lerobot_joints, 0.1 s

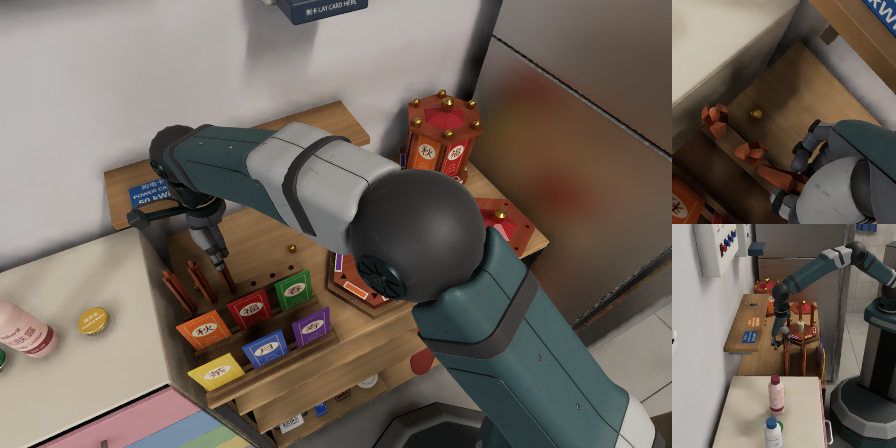R joints 27 44 70 66 25, 588 -235 152, -38 47 -80, 50 -62 -60, 4, tips 18 55 117, 24 77 94, 4 72 102. Torso joints 576. Base. Camera 317 54 730, 13 -58 -80, -98 -20 -1
{"j1.pos": 26.7, "j2.pos": 44.1, "j3.pos": 69.8, "j4.pos": 66.3, "j5.pos": 24.7, "grip.pos": 4, "thumb_x.pos": 18.3, "thumb_y.pos": 55.4, "thumb_z.pos": 116.7, "index_x.pos": 23.7, "index_y.pos": 77.5, "index_z.pos": 94.3, "middle_x.pos": 4.2, "middle_y.pos": 71.6, "middle_z.pos": 102.3, "t1.pos": 576.1, "forward.pos": 0.0, "left.pos": 0.0, "turn_left.pos": 0.0}

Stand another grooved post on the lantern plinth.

{"j1.pos": 27.0, "j2.pos": 42.5, "j3.pos": 69.0, "j4.pos": 68.7, "j5.pos": 24.4, "grip.pos": 0, "thumb_x.pos": 21.2, "thumb_y.pos": 63.6, "thumb_z.pos": 112.5, "index_x.pos": 23.4, "index_y.pos": 74.9, "index_z.pos": 95.2, "middle_x.pos": 4.4, "middle_y.pos": 70.9, "middle_z.pos": 102.3, "t1.pos": 576.2, "forward.pos": 0.1, "left.pos": 0.0, "turn_left.pos": 0.0}
